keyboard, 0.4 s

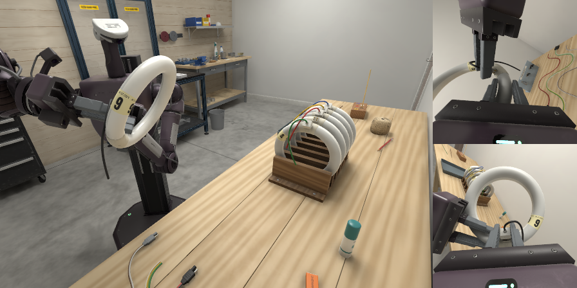R -205 132 401, 95 30 2, 23 -68 -70, 21. L -202 189 413, 27 -6 -96, -38 91 -16, 31. Camera 467, -2 45 89, 100 5 0

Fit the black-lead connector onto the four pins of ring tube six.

R> f5 s4 i1 x21 L> r2 w1 k1 x31
